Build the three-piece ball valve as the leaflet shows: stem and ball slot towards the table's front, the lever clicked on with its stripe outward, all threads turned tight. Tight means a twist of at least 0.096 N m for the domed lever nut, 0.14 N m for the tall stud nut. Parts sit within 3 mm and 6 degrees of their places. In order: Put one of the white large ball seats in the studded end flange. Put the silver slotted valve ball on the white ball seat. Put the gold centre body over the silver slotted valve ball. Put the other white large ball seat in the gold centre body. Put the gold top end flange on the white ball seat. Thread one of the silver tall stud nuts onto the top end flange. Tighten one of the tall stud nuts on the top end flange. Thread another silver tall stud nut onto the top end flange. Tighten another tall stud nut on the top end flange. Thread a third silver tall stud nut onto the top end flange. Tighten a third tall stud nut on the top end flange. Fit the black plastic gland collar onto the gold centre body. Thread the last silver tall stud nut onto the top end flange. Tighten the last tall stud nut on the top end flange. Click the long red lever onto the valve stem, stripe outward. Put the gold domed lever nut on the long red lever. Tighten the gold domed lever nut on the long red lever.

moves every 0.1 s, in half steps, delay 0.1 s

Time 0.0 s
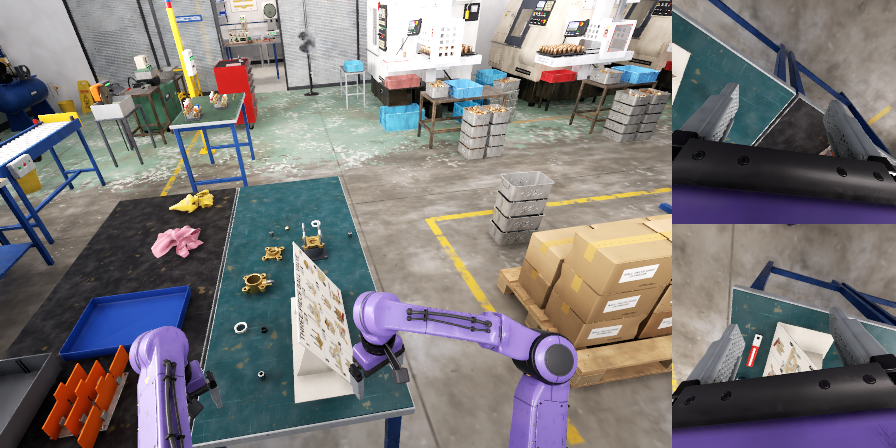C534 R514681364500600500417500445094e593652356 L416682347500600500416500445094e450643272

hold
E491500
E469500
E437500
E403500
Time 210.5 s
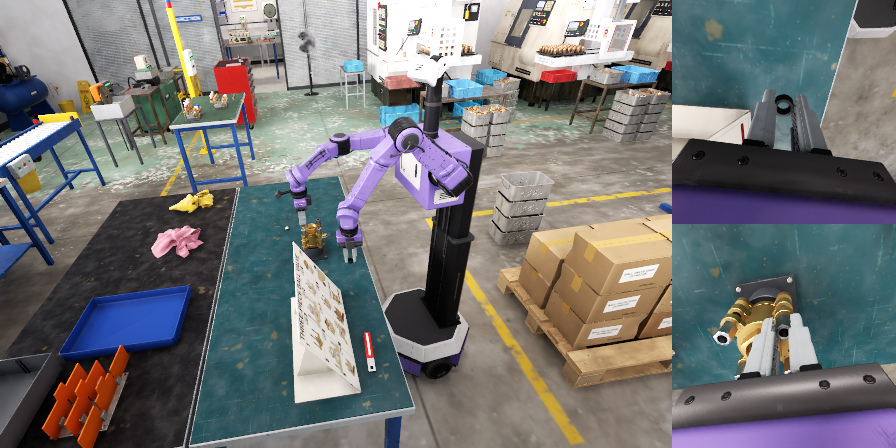C534 R454707568500600500506500600016e498648639 L503721518500600500600500503021e550597517

R500500500500648500500e502476501
R501500498500648500500
R501500498500648500500
R501500498500648500500e502472494
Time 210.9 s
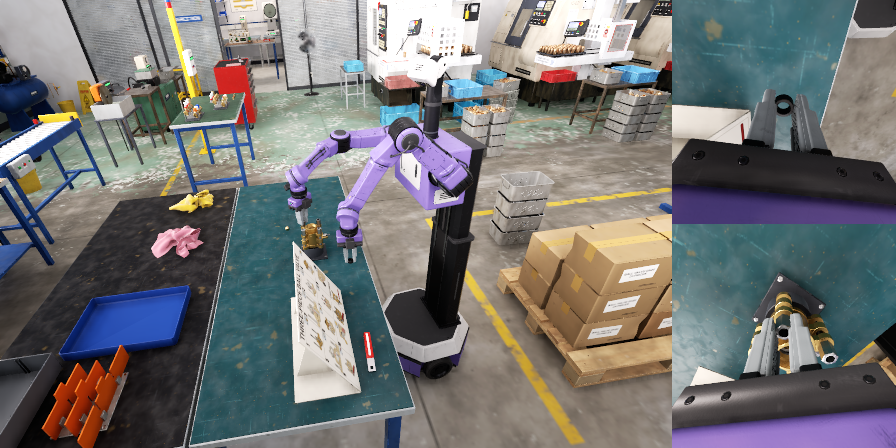C534 R454707568500600500577500564016e498644639 L503721518500600500600500503021e550597517

R501500498500650500500
R501500498500650500500e502478494
R501500498500650500500
R500500497500648500500
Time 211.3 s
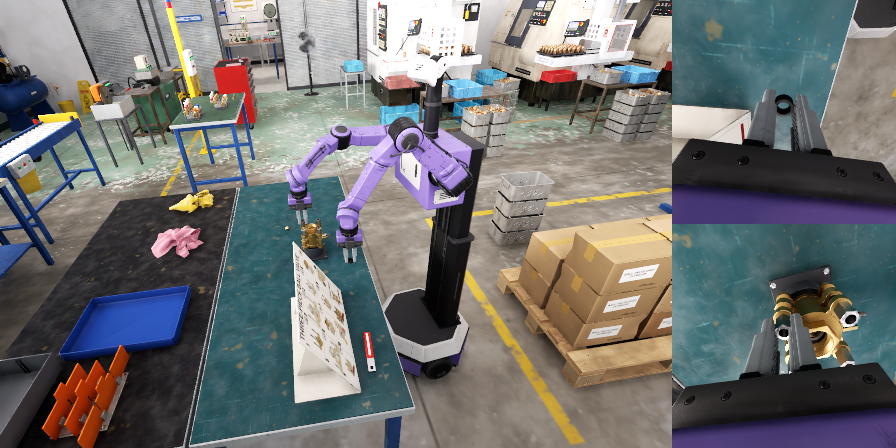C534 R454707568500600500599500486016e498639638 L503721518500600500600500503021e550597517

R500500497500648500500e506474489
R498500499500648500500
R498500499500650500500
R498500499500650500500e507474485
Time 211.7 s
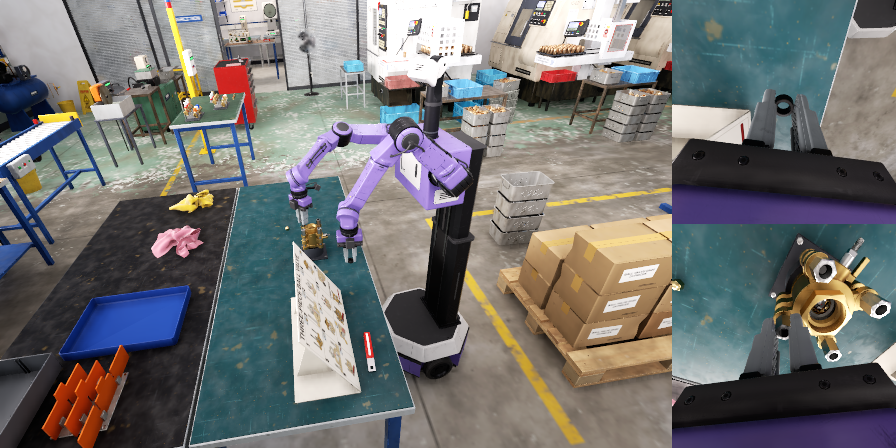C534 R454707568500600500557500418016e500635637 L503721518500600500600500503021e550597517

R498500499500650500500
R498500499500648500500
R498500499500648500500e511474483
R498500499500648500500
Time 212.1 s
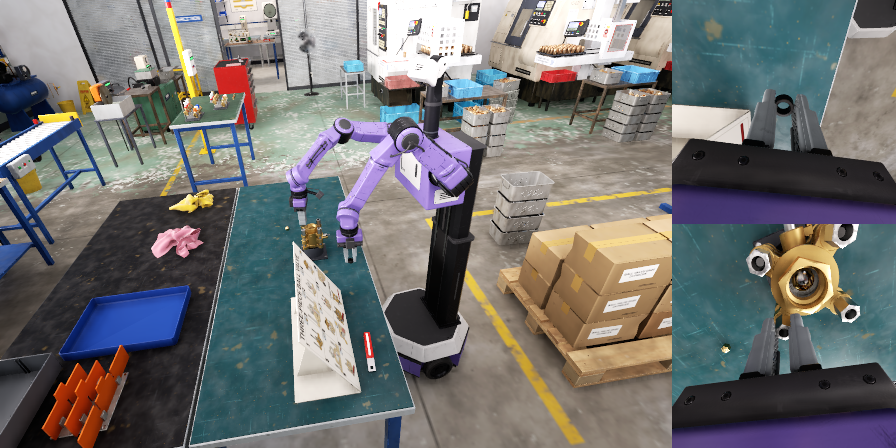C534 R454708568500600500477500403016e501630634 L503721518500600500600500503021e550597517

R498500499500650500500
R498500499500650500500e515476481
R498500499500646500500
R499500502500632500500
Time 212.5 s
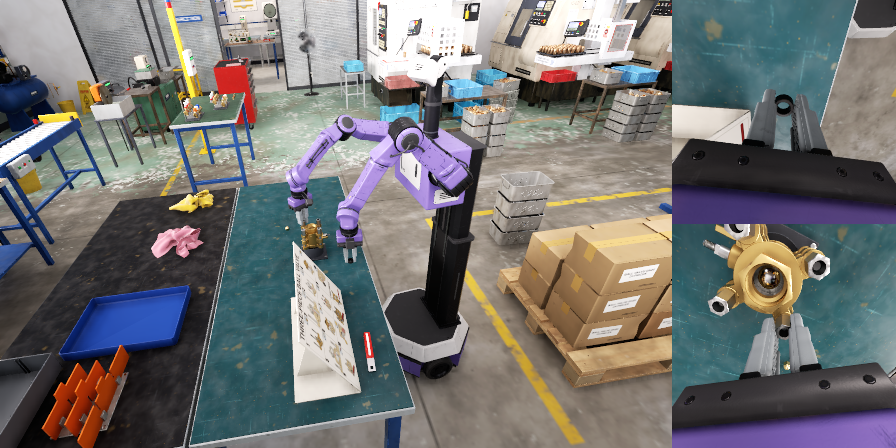C534 R454708568500600500413500451016e503626631 L503721518500600500600500503021e550597517

R499500502500610500500
R499500502500572500500
hold
hold
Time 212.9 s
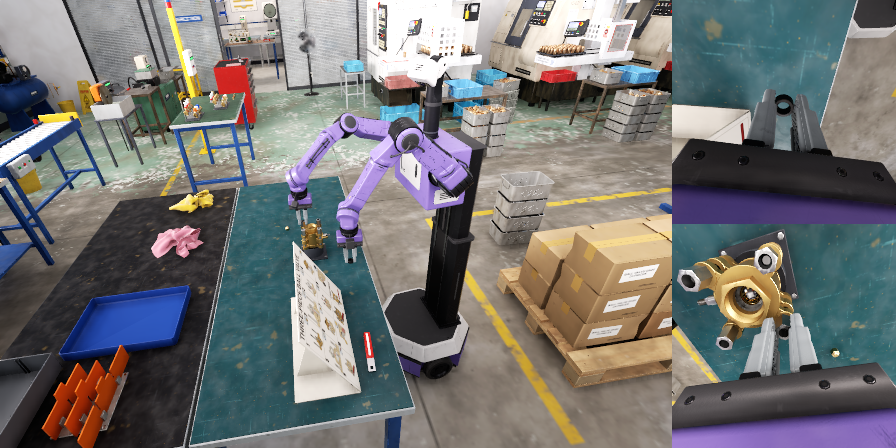C534 R454708568500600500400500498016e505623628 L503721518500600500600500503021e550597517

hold
hold
R500500500500500500513
hold
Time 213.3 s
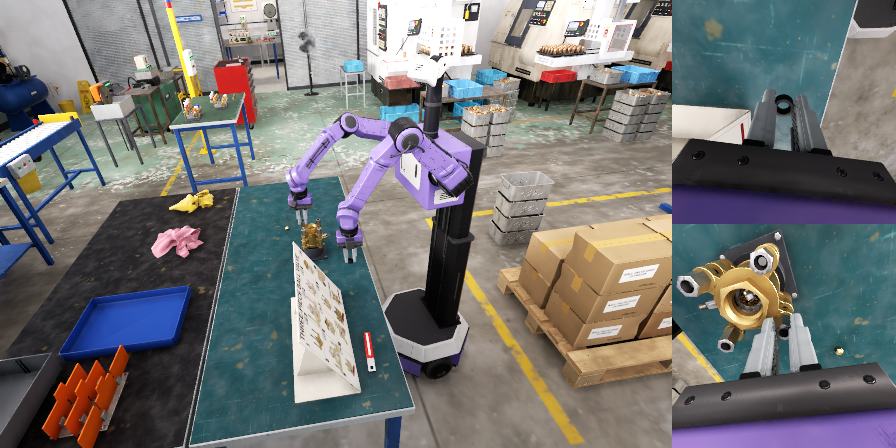C534 R454708568500600500400500499029e505623628 L503721518500600500600500503021e550597517

R500500500
hold
R500500500500492500500
R500500500500454500500
R500500500500410500500
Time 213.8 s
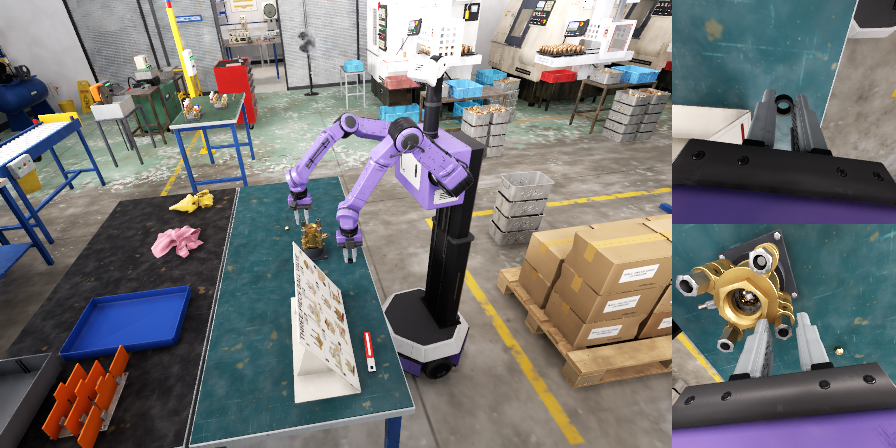C534 R454708568500600500400500497029e505624628 L503721518500600500600500503021e550597517

R500500500500374500500
R500498500500358500500e485524523
R500498500500352500500
R500498500500352500500
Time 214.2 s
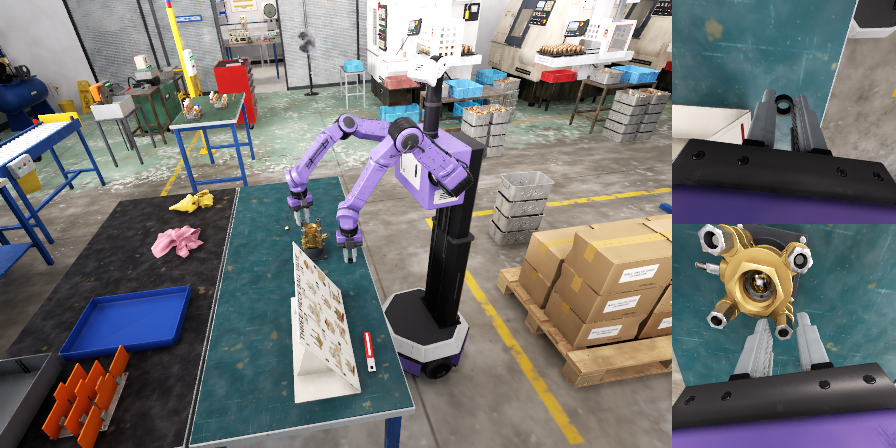C534 R454708568500600500423500436029e503627631 L503721518500600500600500503021e550597517

R500500500500352500500e486530522
R502500501500352500500
R500500500500352500500
R500500500500352500500e491528516
